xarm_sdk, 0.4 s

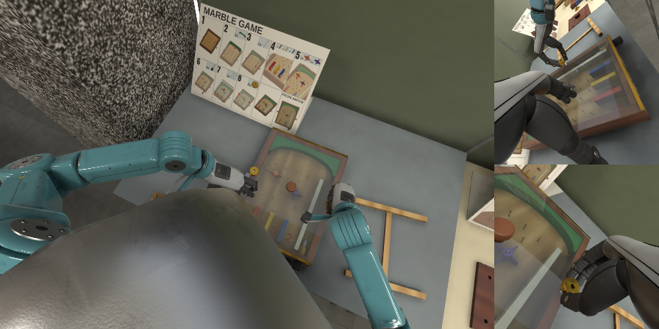R 417 -133 79, 3 -1 -100, 100 -1 3, 19, tips 14 28 124, 23 62 125, 6 62 125. L 318 138 128, 0 0 -100, -34 94 0, 96, tips 15 12 123, 21 -106 124, 4 -106 125. Base. Camera 138 16 808, 37 15 -92, 41 -91 1
right.set_servo_cartesian([416.6, -132.6, 79.3, 178.3, 0.3, 89.1])
right.set_gripper_position(168)
right.move_thumb(14.4, 28.3, 124.0)
right.move_index(23.3, 62.0, 125.1)
right.move_middle(5.8, 62.5, 124.6)
left.set_servo_cartesian([318.2, 137.5, 128.3, -179.9, 0.2, -159.9])
left.set_gripper_position(850)
left.move_thumb(15.2, 12.0, 123.1)
left.move_index(21.2, -105.6, 124.2)
left.move_middle(4.1, -106.2, 125.3)
base.move(0.0, 0.0, 0.0)

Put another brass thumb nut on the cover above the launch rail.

right.set_servo_cartesian([416.6, -132.6, 74.0, 178.3, 0.4, 89.2])
right.set_gripper_position(35)
right.move_thumb(16.8, 45.0, 119.1)
right.move_index(21.6, 51.2, 121.3)
right.move_middle(5.6, 55.8, 121.6)
left.move_index(23.2, -105.7, 124.2)
left.move_middle(5.7, -106.2, 125.3)
base.move(0.0, 0.1, 0.0)
